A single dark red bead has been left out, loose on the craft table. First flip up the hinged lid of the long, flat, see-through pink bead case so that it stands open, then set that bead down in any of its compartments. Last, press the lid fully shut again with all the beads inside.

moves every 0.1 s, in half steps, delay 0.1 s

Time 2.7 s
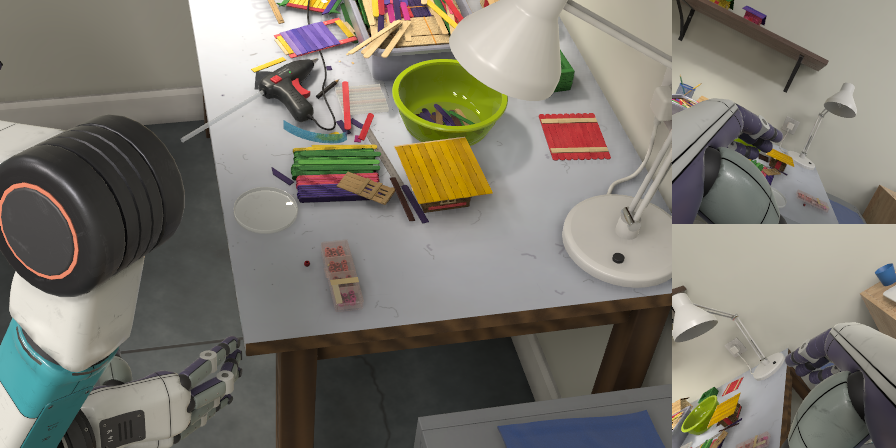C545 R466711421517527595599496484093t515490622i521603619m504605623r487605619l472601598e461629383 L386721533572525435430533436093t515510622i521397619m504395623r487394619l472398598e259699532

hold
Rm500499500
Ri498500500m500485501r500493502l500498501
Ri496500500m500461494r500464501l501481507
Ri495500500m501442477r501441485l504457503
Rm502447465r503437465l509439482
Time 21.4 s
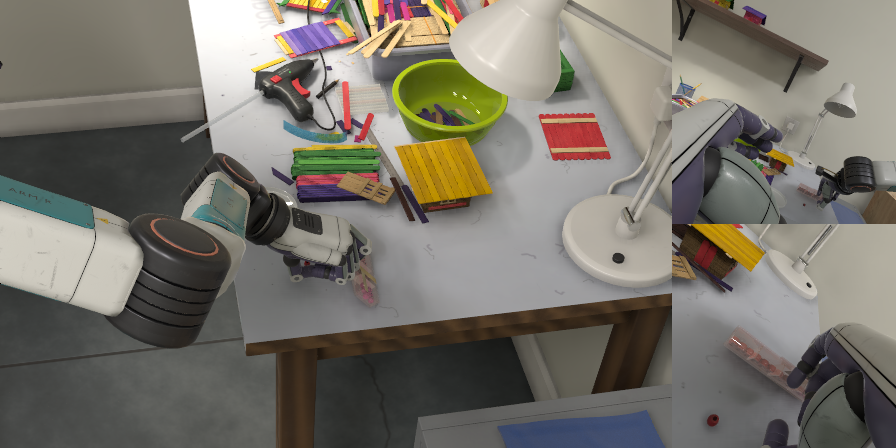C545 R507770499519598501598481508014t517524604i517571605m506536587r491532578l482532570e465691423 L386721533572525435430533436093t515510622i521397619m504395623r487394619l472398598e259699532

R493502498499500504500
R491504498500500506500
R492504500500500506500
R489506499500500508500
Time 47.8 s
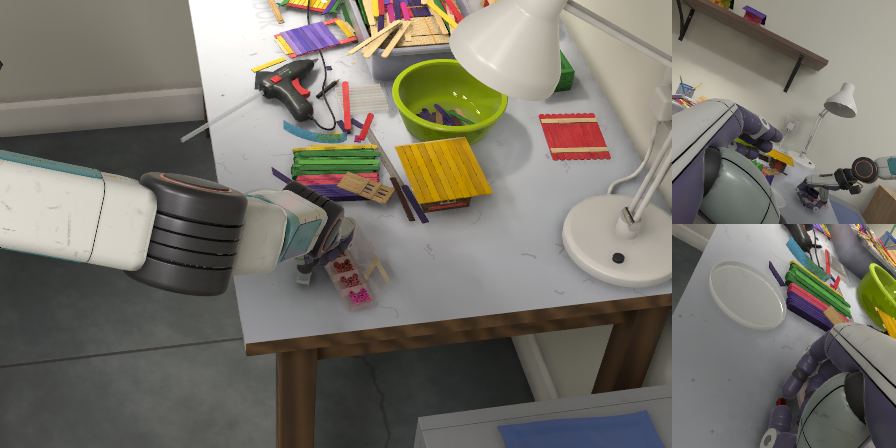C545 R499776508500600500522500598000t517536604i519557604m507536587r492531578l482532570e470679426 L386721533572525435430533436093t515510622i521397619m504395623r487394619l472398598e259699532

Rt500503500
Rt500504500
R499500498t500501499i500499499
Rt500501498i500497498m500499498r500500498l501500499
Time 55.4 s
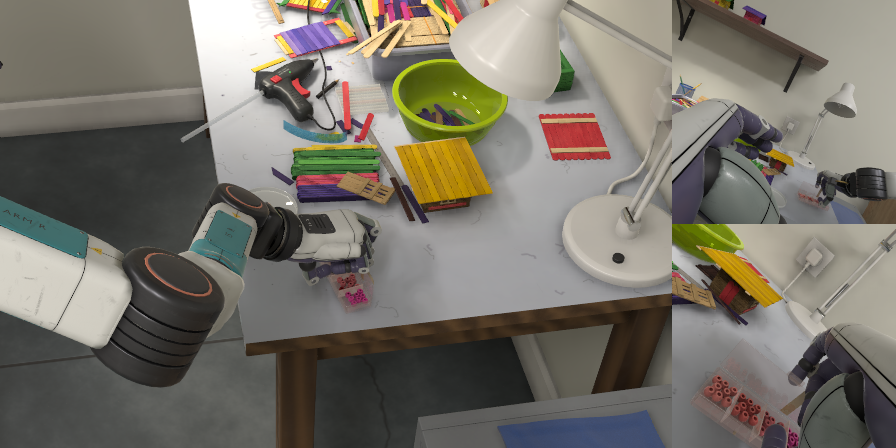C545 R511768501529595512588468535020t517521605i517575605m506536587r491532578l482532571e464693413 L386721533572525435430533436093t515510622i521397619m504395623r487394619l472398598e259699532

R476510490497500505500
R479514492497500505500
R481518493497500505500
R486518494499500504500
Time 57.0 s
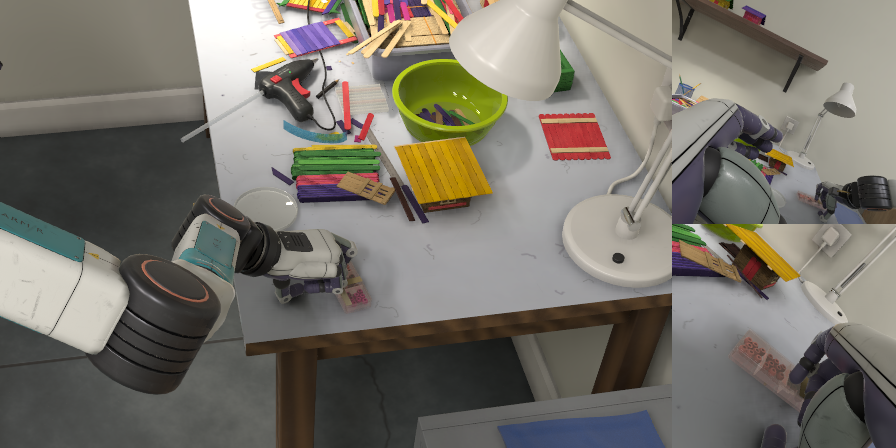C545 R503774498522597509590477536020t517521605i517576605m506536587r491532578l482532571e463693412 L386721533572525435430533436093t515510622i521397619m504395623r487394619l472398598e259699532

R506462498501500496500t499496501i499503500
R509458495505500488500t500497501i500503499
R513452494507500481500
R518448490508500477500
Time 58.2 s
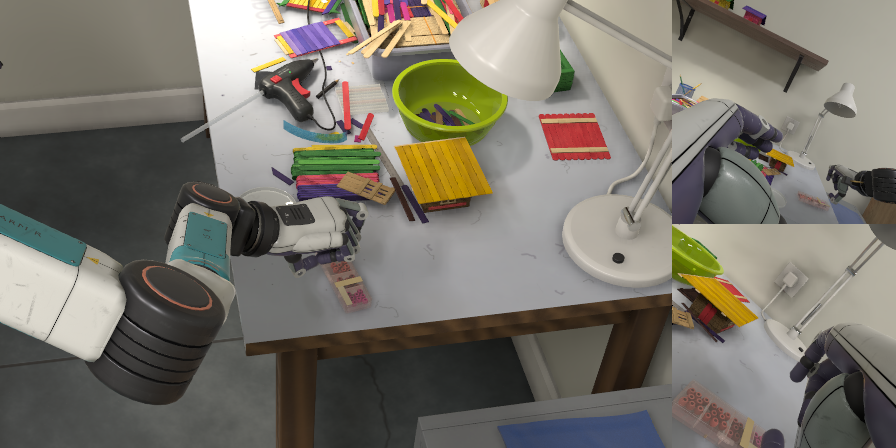C545 R508758497539591516584458534025t516518606i516579605m506536587r491532578l482532571e465689406 L386721533572525435430533436093t515510622i521397619m504395623r487394619l472398598e259699532

hold
hold
hold
hold
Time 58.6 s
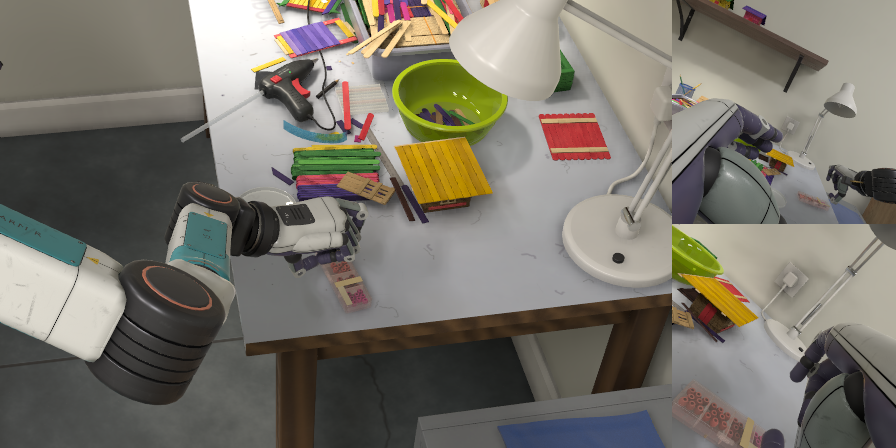C545 R508758497539591516584458534025t516518606i516579605m506536587r491532578l482532571e465689406 L386721533572525435430533436093t515510622i521397619m504395623r487394619l472398598e259699532

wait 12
R499498498
L499498498
done
